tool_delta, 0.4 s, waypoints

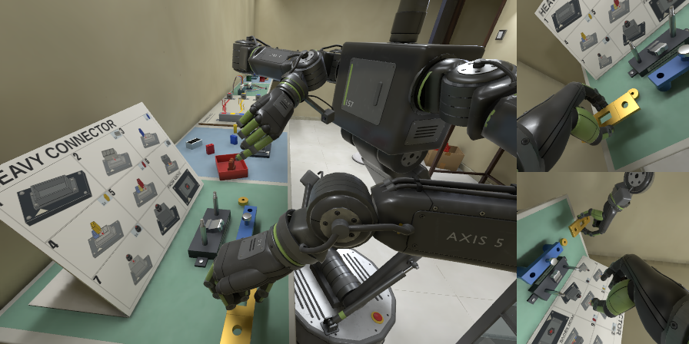R -27 207 445, -71 70 7, -10 -1 -99, 24, tips 15 20 124, 15 74 126, 6 43 74, -10 40 66, -21 39 60. L -17 349 217, -3 100 -2, 99 3 -12, 34, tips 15 -22 124, 23 -71 125, 7 -71 125, -10 -43 56, -22 -42 51. Base. Camera 427, 1 51 86, 100 -2 0

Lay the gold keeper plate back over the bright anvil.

R591539619500500500501t500500500i500500500m500500500r500500500l500500500 L500500499500500500485t504463486i499519494m499517494r500501500l501500500 B500500500
